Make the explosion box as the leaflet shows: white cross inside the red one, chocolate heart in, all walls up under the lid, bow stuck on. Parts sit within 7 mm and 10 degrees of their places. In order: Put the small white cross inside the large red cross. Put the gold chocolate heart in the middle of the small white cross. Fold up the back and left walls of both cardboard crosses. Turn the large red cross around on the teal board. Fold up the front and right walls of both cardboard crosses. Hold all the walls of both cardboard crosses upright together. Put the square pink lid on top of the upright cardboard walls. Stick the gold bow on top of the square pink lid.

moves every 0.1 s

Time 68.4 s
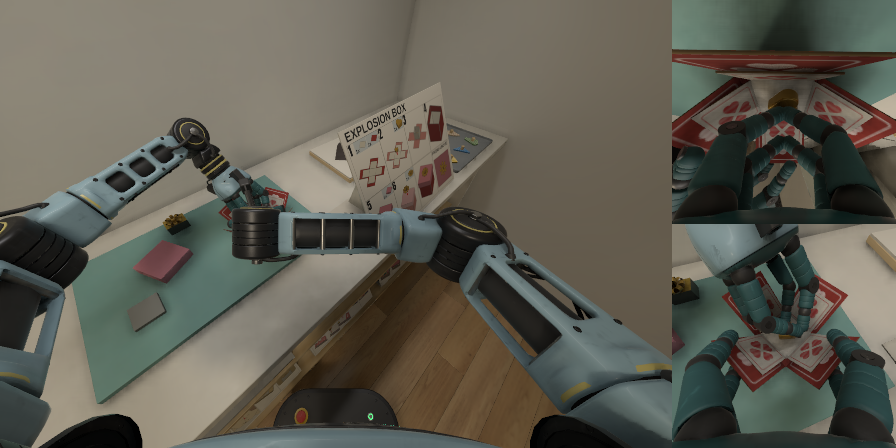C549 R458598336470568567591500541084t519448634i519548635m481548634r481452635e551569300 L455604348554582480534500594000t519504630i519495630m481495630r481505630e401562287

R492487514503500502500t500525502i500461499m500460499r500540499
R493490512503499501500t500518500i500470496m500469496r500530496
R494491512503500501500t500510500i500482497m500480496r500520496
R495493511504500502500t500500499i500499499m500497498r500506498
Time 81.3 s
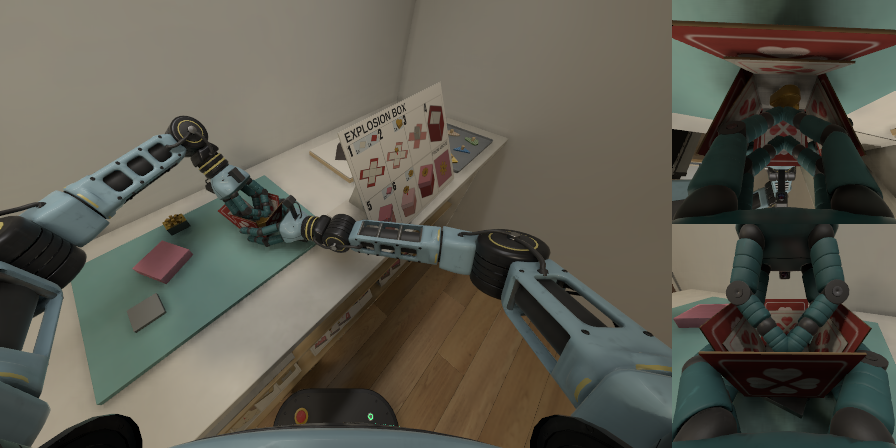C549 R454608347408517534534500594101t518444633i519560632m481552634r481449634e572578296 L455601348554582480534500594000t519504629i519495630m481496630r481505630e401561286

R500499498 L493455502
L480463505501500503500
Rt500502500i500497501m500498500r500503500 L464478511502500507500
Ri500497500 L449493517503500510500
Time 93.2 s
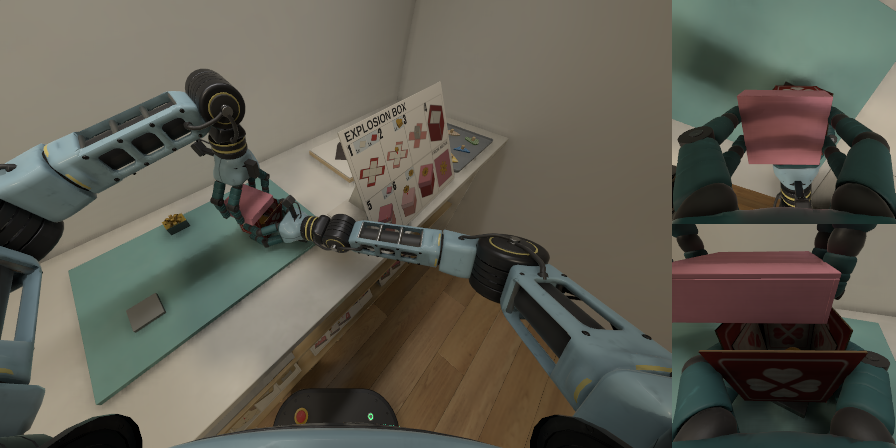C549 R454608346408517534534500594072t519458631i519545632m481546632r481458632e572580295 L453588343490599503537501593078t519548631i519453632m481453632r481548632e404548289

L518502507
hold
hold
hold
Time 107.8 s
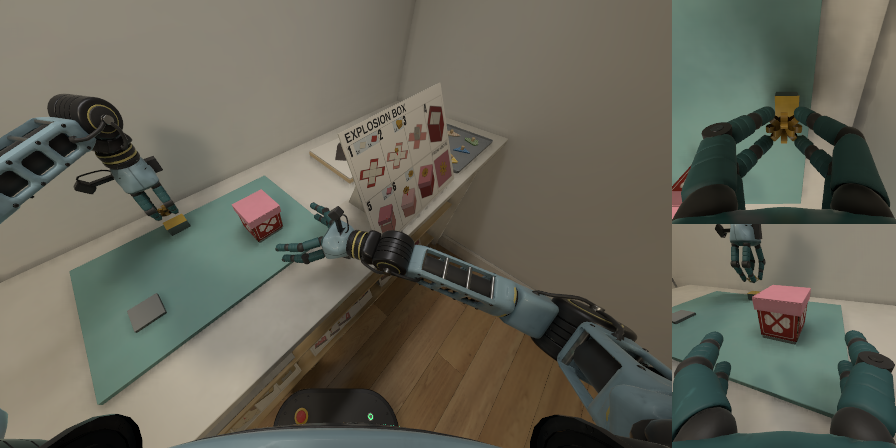C549 R482602333413523543544500590112t519430629i519571629m481570629r481430628e598594274 L396597346500600500431500572019t519518630i519483630m481480631r481520631e386552270

L541487499
L559482500
L565479500
L567479500500499500500t500499500i500503499m500506498r500493498
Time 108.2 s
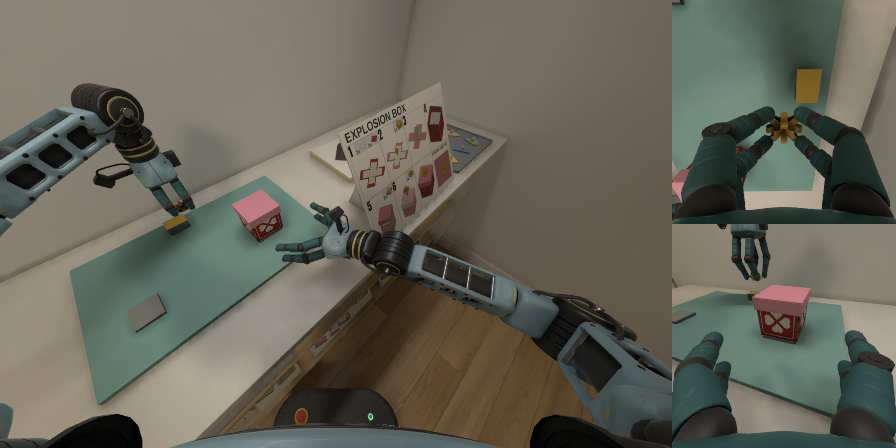C549 R482602333413523543544500590112t519430629i519571629m481570629r481430628e598594274 L408593346499600501431499572019t519518630i519483630m481480631r481520631e389551274

L567480499t500498500i500504499r500492498e520492524
L566482499m500507498e523492526
L564485499e525490526
L561490499e525494524
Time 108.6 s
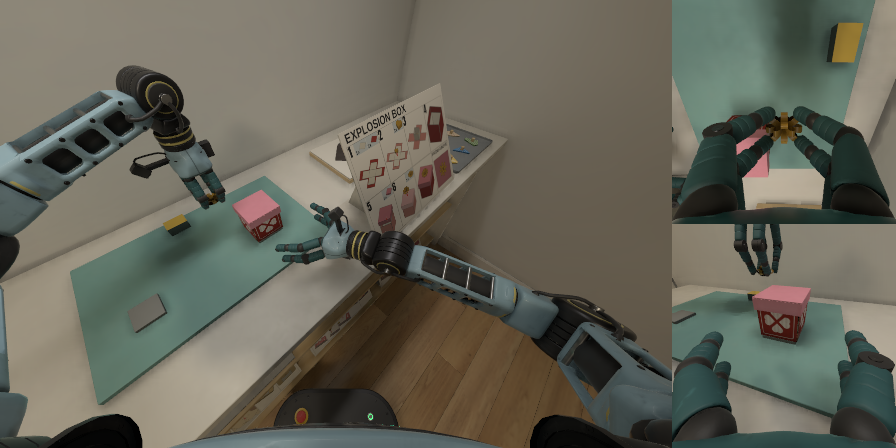C549 R482602333413523543544500590112t519430629i519571629m481570629r481430628e598595274 L431587347499600500430499572017t519517630i519483630m481480630r481520631e395549281

L557495500i500502499m500506499r500493498
L554499500t499500500m500505499r500494498
L550501500i500501500m500504499
L537501499
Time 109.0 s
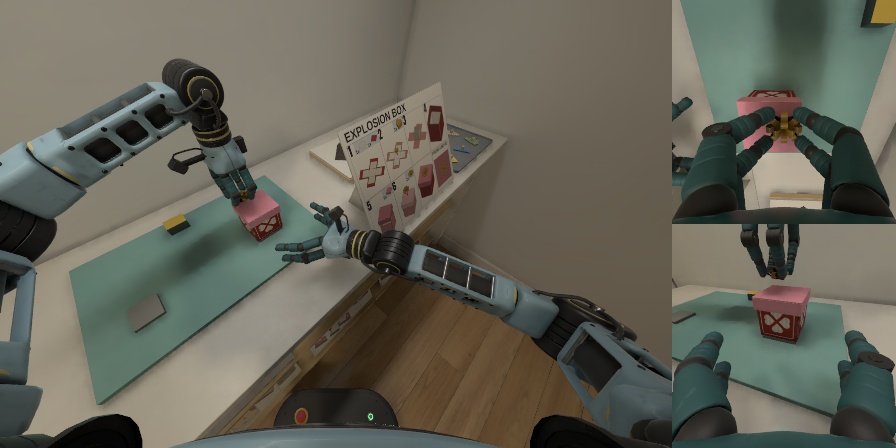C549 R482602333413523543544500590112t519430629i519571629m481570629r481430628e598594274 L448586347499600500430499572018t519517630i519483630m481480631r481520631e402548288

hold
Lr500495499
hold
hold
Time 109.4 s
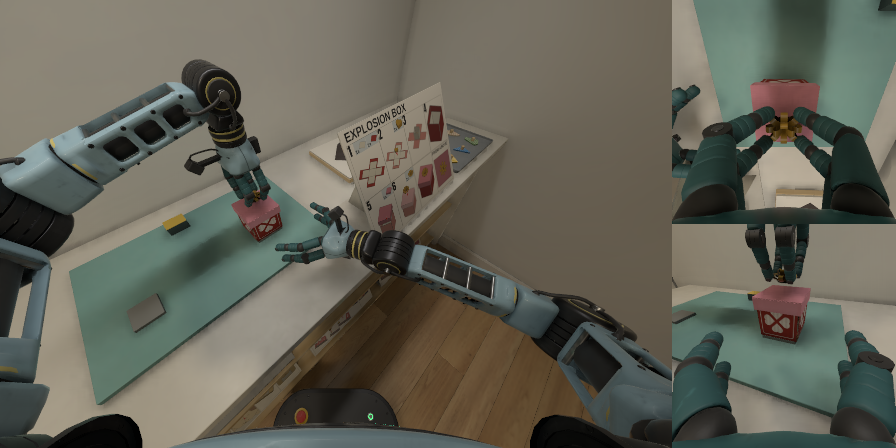C549 R482602333413522543544500590112t519430629i519571629m481570629r481430628e598594274 L453586347499600500430499572018t518517630i519483630m481480631r481520631e405548290

hold
hold
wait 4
L499506499
L499512499
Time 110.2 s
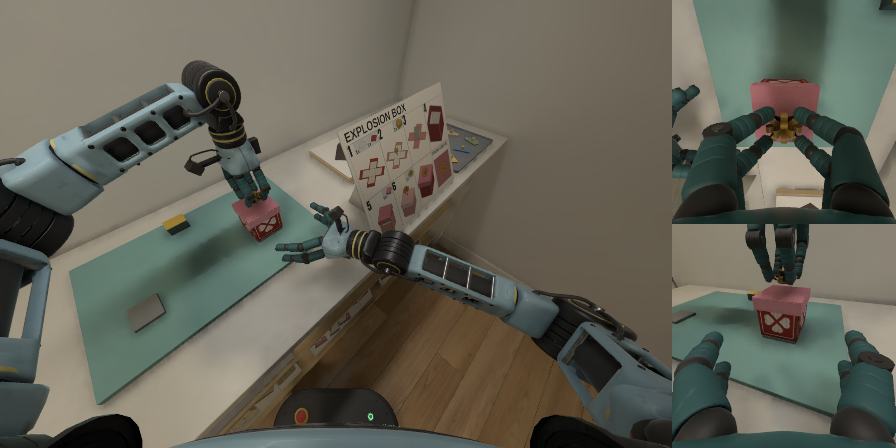C549 R482602333413522543544500590112t519430629i519571629m481570629r481430628e598594274 L453586347499600500430499572018t518517630i519483630m481480631r481520631e405548290

L499514499
L499512499
hold
hold
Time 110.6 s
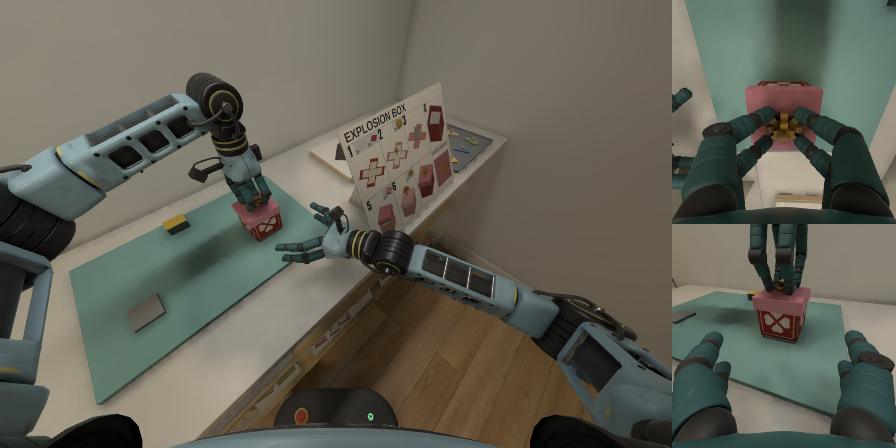C549 R482602333413523543544500590112t519430629i519571629m481570629r481430628e598594274 L453590347499600500430499572018t518517630i519483630m481480631r481520631e404549290

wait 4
L500499499
hold
L500498499
L500497499
L501496499
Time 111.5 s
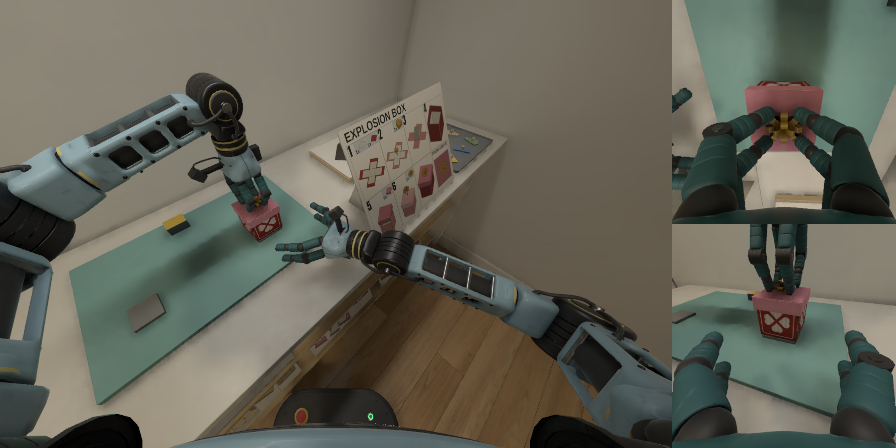C549 R482602333413523543544500590112t519430629i519571629m481570629r481430628e598594274 L453590347499600500430499572018t518517630i519483630m481480631r481520631e404549290

L501496499
hold
hold
hold
L500500498
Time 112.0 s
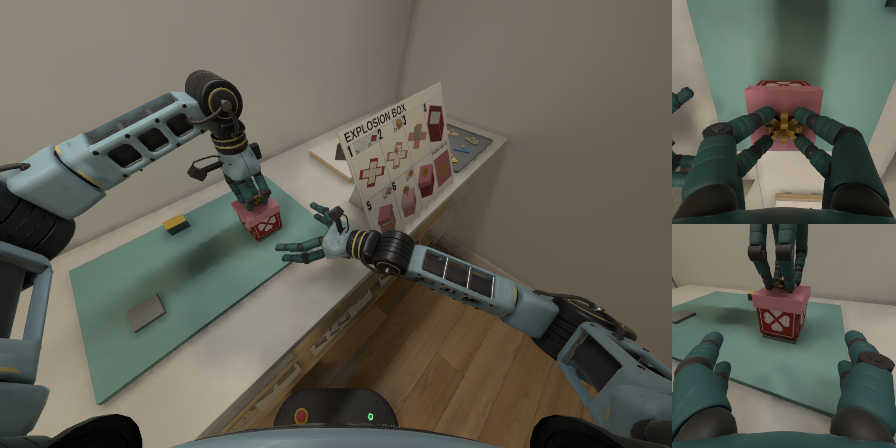C549 R482602333413523543544500590112t519430629i519571629m481570629r481430628e598594274 L453589347499600500430499572018t518517630i519483630m481480631r481520631e404549290

L500501498
L500502499
L500502499
hold
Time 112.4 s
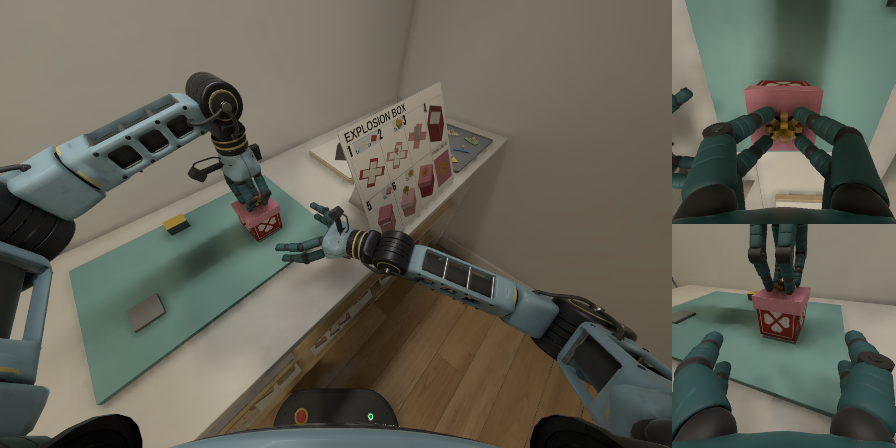C549 R482602333413523543544500590112t519430629i519571629m481570629r481430628e598594274 L453590347499600500430499572018t518517630i519483630m481480631r481520631e404549290

Lt500501500m500504499
Lt500505500i500496500m500499499r500500499
Lt500514501i500486501m500489500r500511500
Lt500520501i500479501m500482500r500518500
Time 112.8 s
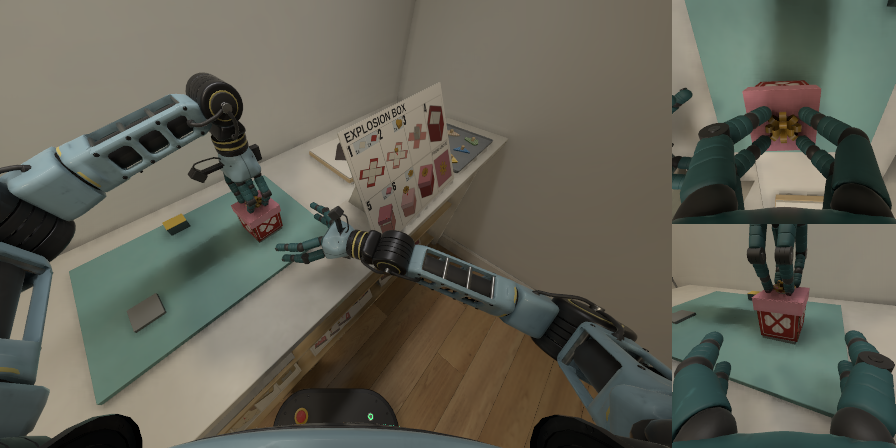C549 R482602333413523543544500590112t519430629i519571629m481570629r481430628e598594274 L453590347499600500430499572034t518526631i519476631m481475631r481524631e404549290

Lr500517500
hold
Lm500495500
hold
L500498499
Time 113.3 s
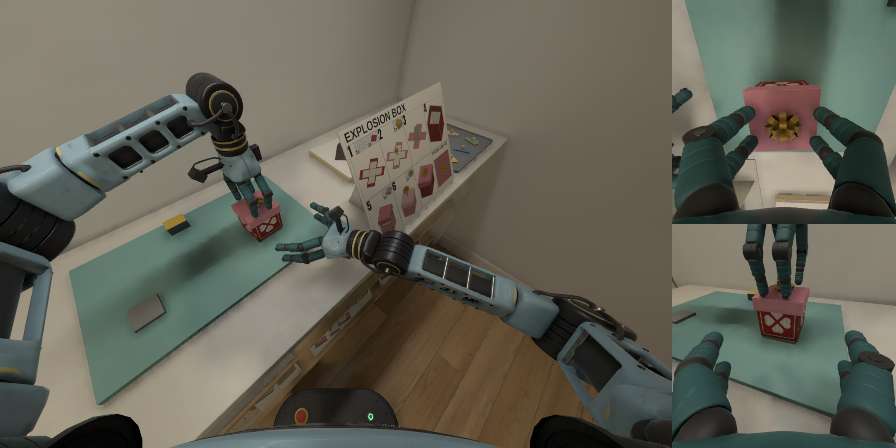C549 R482602333413523543544500590112t519430629i519571629m481570629r481430628e598594274 L453590347499600500430499572060t518538631i519462631m481462631r481538631e404549290

L500486498i500499500
L499473495t500506500i500494500m500494500r500506500
L494464485t500508500i500491500m500492500r500508500
L487463472t500505500i500495500m500495500r500505500e483480485
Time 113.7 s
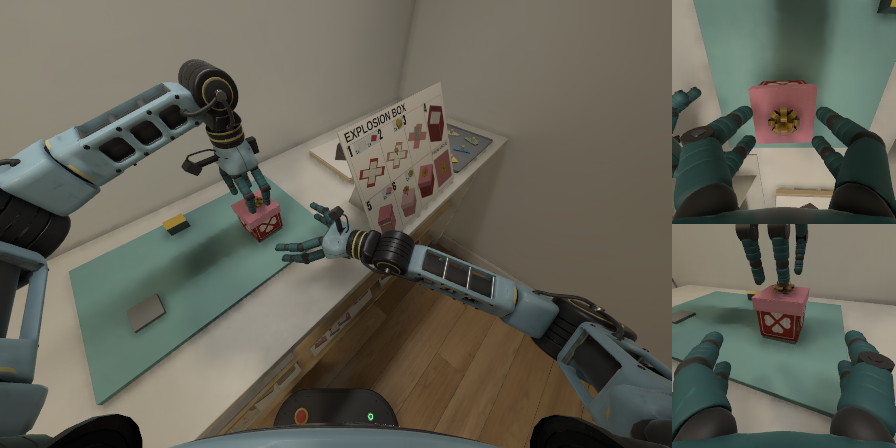C549 R482602333413522543544500590112t519430629i519571629m481570629r481430628e598594274 L452584346499600500430499572069t518543631i519458631m481458631r481542631e404547289

L480468459t500513500i500486500m500486500r500514500e472483475
L476473449t500506500i500494500m500494500r500506500e467486468
L474477444t500516500i500484500m500484500r500516500
L474480445t500514500i500485500m500485500r500515500
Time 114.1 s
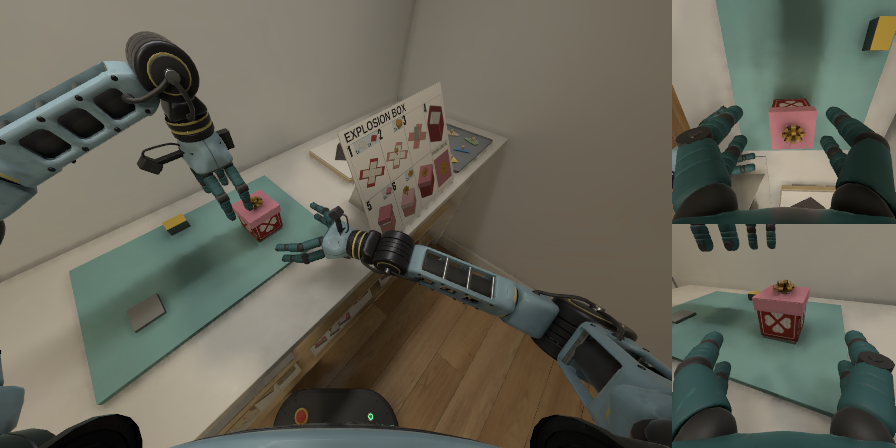C549 R482601333413522543544500590112t519430629i519571629m481570629r481430628e598594274 L446575332500600502430498572090t518554632i519447632m481447631r481552631e394543280

L481486459
L489492476i500493499
hold
Lm500499500r500501500
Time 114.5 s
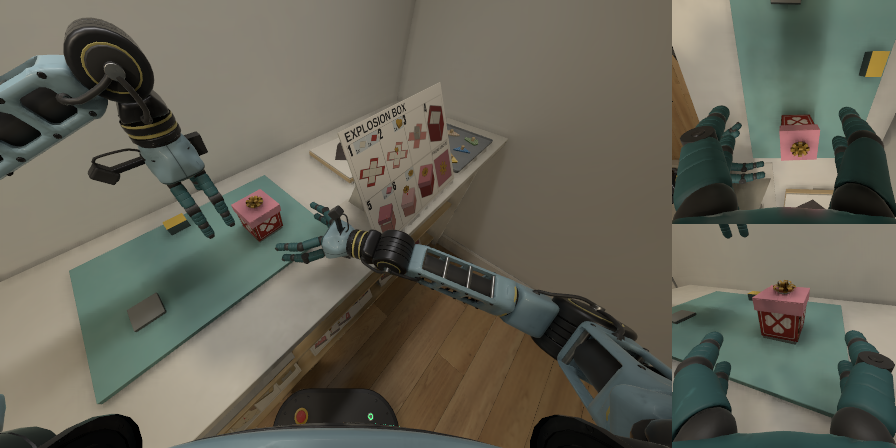C549 R482601333413523543544500590112t519430629i519571629m481570629r481430628e598594274 L441571323500600501430499572112t518566632i519435631m481434631r481566631e389542273

hold
hold
hold
hold
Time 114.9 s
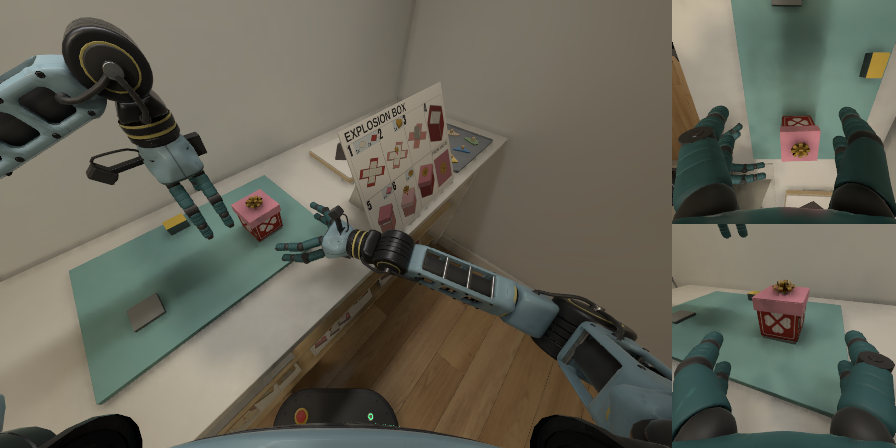C549 R482601333413523543544500590112t519430629i519571629m481570629r481430628e598594274 L441571322499600500430499572112t518566632i519434631m481434631r481566631e389542273

hold
hold
hold
hold
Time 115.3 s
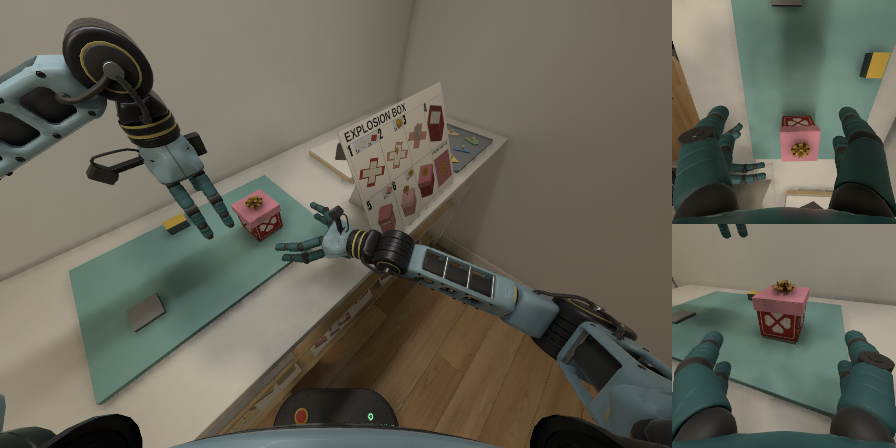C549 R482601333413523543544500590112t519430629i519571629m481570629r481430628e598594274 L441571322499600500430499572112t518566632i519434631m481434631r481566631e389542273

done
